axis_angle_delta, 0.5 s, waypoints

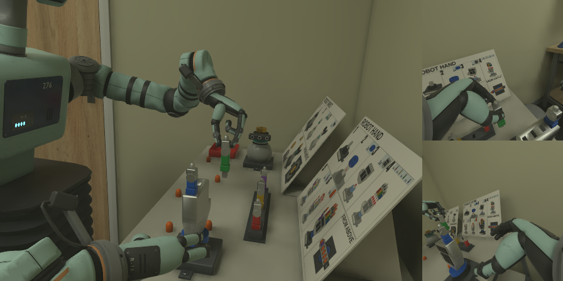R 571 -281 151, -11 92 -38, 98 16 8, 63, tips 12 1 104, 18 77 105, 3 77 105. L 600 -32 235, 0 -54 -84, -100 0 0, 7, tips 13 -25 104, 13 -51 105, 5 -37 53. Base. Camera 707 -669 411, -21 94 -26, 97 22 4

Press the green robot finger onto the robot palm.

right position: 0.0 0.0 0.0; gripper: 6.4; thumb: 0.0 0.0 0.0; middle: 0.0 0.0 0.0
left position: -3.0 -7.3 1.0; rotation: -0.43 0.59 0.69 0.5; gripper: 0.0; thumb: 0.0 -0.8 -0.2; index: 0.1 0.8 -0.2; middle: 0.0 0.0 0.0
base: 0.0 0.0 0.0
